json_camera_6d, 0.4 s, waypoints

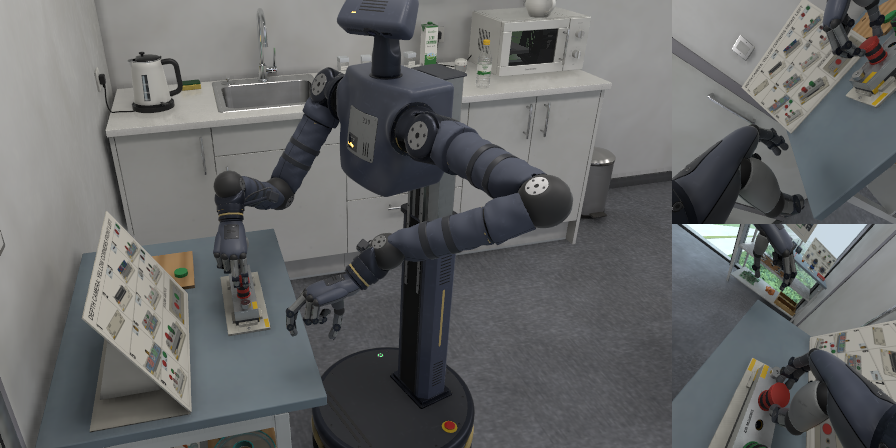R -225 128 1451, 2 88 47, 10 47 -88, 28, tips 15 24 124, 24 68 125, 6 67 125, -10 43 56, -22 42 51. L -46 216 1233, -23 95 23, 95 17 24, 66, tips 15 -6 125, 24 -87 125, 7 -87 125, -10 -40 66, -21 -39 59. Base. Camera 897, -2 -88 -48
{"right": {"position": [-0.225, 0.128, 1.451], "rotation": [0.995, -0.064, 0.078, 0.099, 0.467, -0.879], "gripper": 0.028, "thumb": [0.015, 0.024, 0.124], "index": [0.024, 0.068, 0.125], "middle": [0.006, 0.067, 0.125], "ring": [-0.010, 0.043, 0.056], "little": [-0.022, 0.042, 0.051]}, "left": {"position": [-0.046, 0.216, 1.233], "rotation": [-0.191, -0.272, 0.943, 0.954, 0.173, 0.243], "gripper": 0.066, "thumb": [0.015, -0.006, 0.125], "index": [0.024, -0.087, 0.125], "middle": [0.007, -0.087, 0.125], "ring": [-0.010, -0.040, 0.066], "little": [-0.021, -0.039, 0.059]}, "base": [0.000, 0.000, 0.000]}

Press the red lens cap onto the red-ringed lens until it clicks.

{"right": {"position": [-0.226, 0.133, 1.453], "rotation": [0.995, -0.064, 0.078, 0.099, 0.467, -0.879], "gripper": 0.014, "thumb": [0.016, 0.040, 0.120], "index": [0.023, 0.060, 0.123], "middle": [0.006, 0.060, 0.122], "ring": [-0.011, 0.042, 0.057], "little": [-0.022, 0.042, 0.051]}, "left": {"position": [-0.046, 0.216, 1.234], "rotation": [-0.191, -0.271, 0.943, 0.954, 0.173, 0.243], "gripper": 0.066, "thumb": [0.015, -0.006, 0.125], "index": [0.024, -0.086, 0.125], "middle": [0.007, -0.087, 0.125], "ring": [-0.010, -0.040, 0.066], "little": [-0.021, -0.039, 0.059]}, "base": [0.000, 0.000, 0.000]}
